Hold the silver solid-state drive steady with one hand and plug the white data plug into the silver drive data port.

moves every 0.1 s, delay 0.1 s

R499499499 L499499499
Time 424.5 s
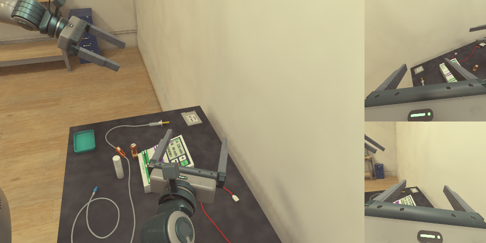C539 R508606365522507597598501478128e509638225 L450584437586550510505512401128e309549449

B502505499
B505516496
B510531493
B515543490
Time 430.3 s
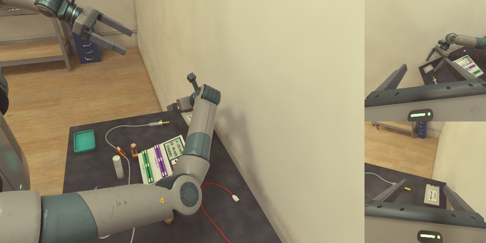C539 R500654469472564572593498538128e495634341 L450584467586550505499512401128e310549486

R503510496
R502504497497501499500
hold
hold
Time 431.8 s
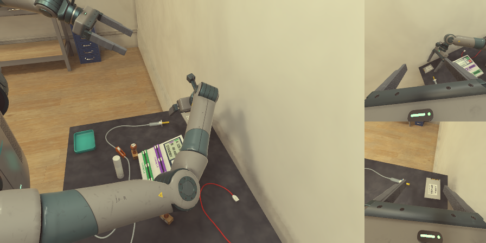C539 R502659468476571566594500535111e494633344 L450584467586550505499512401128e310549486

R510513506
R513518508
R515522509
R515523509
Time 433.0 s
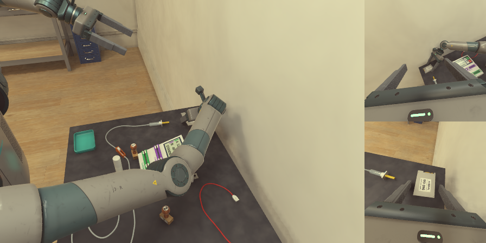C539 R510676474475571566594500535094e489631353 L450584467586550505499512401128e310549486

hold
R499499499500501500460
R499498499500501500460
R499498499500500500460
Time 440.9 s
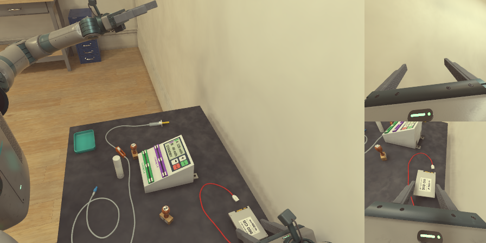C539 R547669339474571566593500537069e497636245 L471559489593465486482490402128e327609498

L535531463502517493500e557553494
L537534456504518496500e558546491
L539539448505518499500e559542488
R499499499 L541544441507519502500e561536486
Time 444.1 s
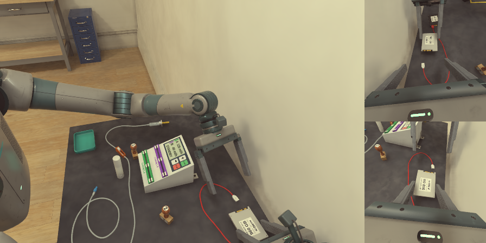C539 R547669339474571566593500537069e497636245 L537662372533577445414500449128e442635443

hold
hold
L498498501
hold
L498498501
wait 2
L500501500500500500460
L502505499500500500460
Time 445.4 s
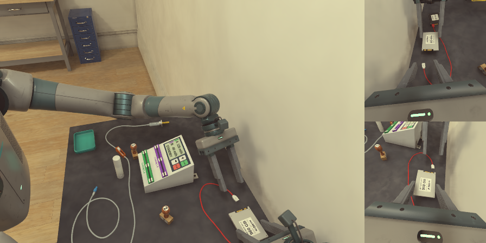C539 R547669339474571566593500537069e497636245 L540666371532577444414499450034e443636440

L507521495
L504518497
L502514499
L500511500
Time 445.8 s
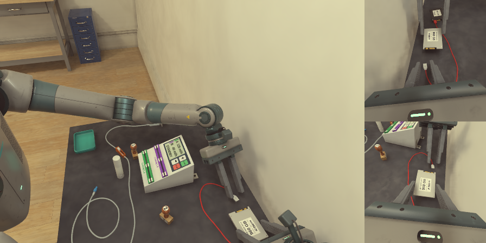C539 R547669339474571566593500537069e497636245 L542673369532576444414500450032e443638437

L499507500
L499504500
hold
hold
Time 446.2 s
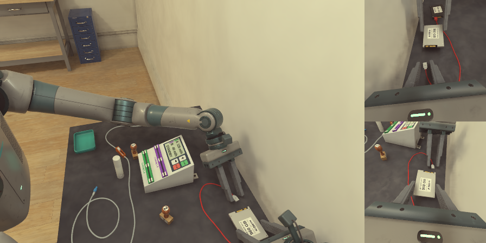C539 R547669339474571566593500537069e497636245 L543676369533576444414500449032e443639437

hold
L498499501500500500468
hold
hold
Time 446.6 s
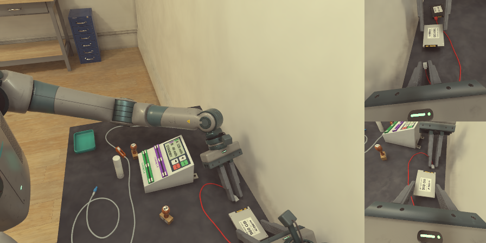C539 R547669339474571566593500537069e497636245 L543676369532577444414500449013e443639437

hold
L499499500
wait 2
R498500502 L499498500
R497501504 L499497500
R495503508 L498495500
R493504512 L498494500500501500500
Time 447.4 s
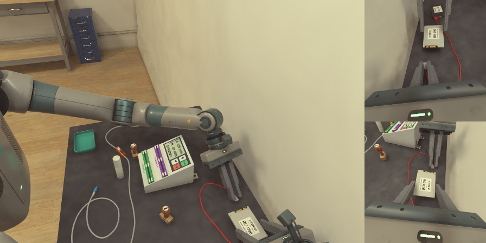C539 R547669339474571566593500537069e497636245 L543676369532577444414500449013e443639437

R491506515 L497495501500503500500
R490508516 L496496500500505500500
R491509514 L495497500500506500500
R493509512 L494498499500507500500
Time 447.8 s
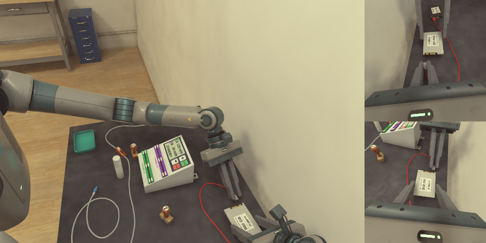C539 R544672344474571566593500537069e496638247 L542675369530577443412500453013e443638437

R495508509 L493499500500507500500
R496508506 L494500500500506500500
R497506503 L495499500500505500500
R498503501
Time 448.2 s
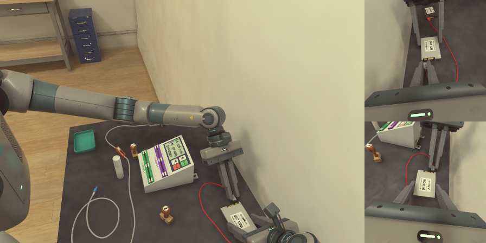C539 R543675347474570566593500537069e496640248 L540675369526577441408500460013e444637437

L497499500
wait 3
L499499500
L499500499500501500500
L500500497
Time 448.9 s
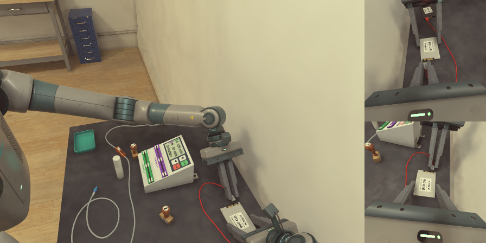C539 R543676347474571566593500537069e496641249 L540675368524577441408500462013e444637436

L500501496
L500501496501501499500
L500501497
hold
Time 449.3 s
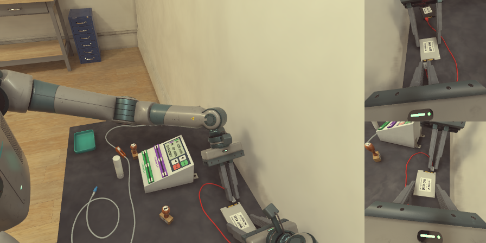C539 R543676347474571566593500537069e496641249 L540676367524577441407500462013e445637435

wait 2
L499498500
L499498499
L500499497
L500499496
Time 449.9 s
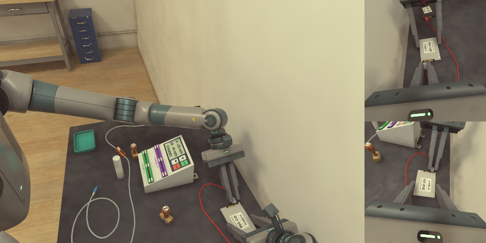C539 R543676347474571566593500537069e496641249 L541676367524577441407500463013e445636435

L500499495
R498499501 L501499494
L501499492
L502498491
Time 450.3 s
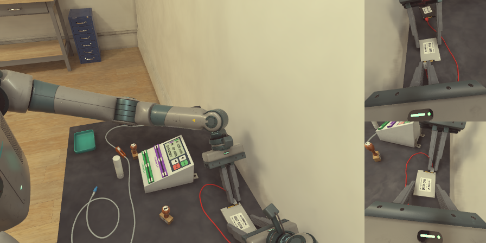C539 R543676347474571566593500536069e496640248 L541676366524577441407500463013e446636434

L502498489
L502499488
L501499489
L501499490
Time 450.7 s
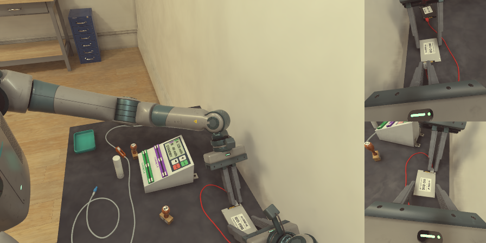C539 R544676346475571566594500535069e495640248 L542676364523578442407500463013e447635432

L499498494
L498498497
L497498500
L496498503
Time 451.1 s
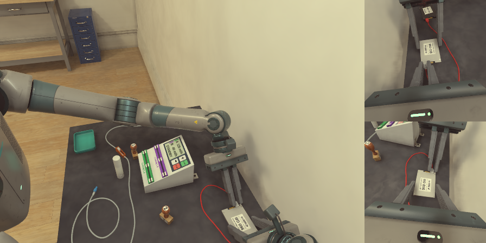C539 R544676346475571565593500536069e495640248 L542676364524578442407500463013e447635432

L496498505
L496498505
L497499504
hold
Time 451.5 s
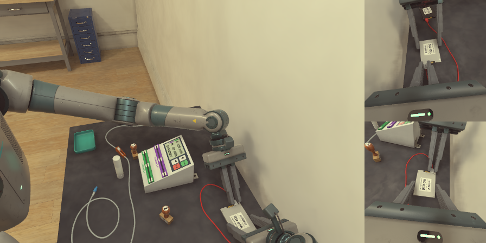C539 R543676347474571566593500536069e495641248 L541676365524577441407500463013e446636433

hold
L499499501
L499499500
hold
R499499500500500500521 L499499500500500500517
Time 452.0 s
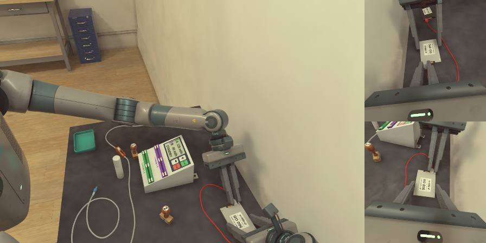C539 R543676347474571566593500537069e496641249 L541676365524577441407500463013e446636434

L499499500
hold
R499499501
L499498500
R499496500 L499496500
R499493500 L498492501
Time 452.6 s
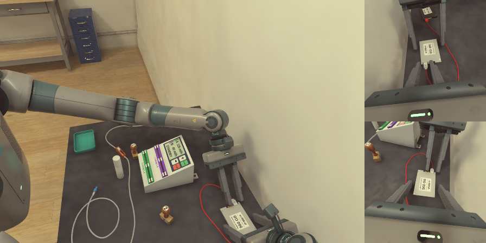C539 R543676347474570566593500537090e496641249 L541676365524577441407500463030e446636433

R499485498 L497485502e502497500
R498478496 L495478504
R497470491 L492471508
R495464486499500500500 L488464511
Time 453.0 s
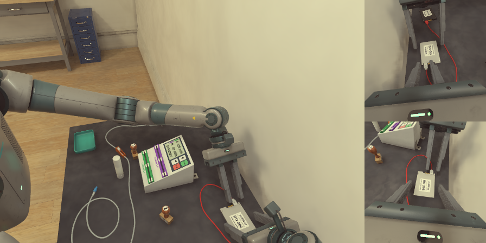C539 R543672347474571566593500537090e496639248 L541672365524577441407500463030e446635434

R493459480 L484459515499500500500
R491456476499500499500 L481455517
R490456476 L480456518499500500500
R490459477499499500500 L481459516
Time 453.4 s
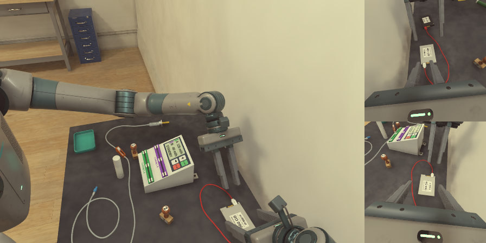C539 R541659340474571565593500536090e497633242 L537659370524577441407500463030e445631441

R493467482 L485467513
R495477487 L489477510
R496487494500500500500 L493487505499500500500
hold
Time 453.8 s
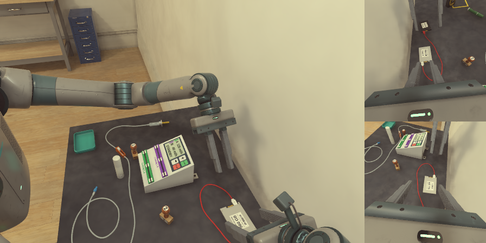C539 R539648333474572565593500537090e496627236 L531647375524576440407500463030e443627448

hold
hold
hold
hold
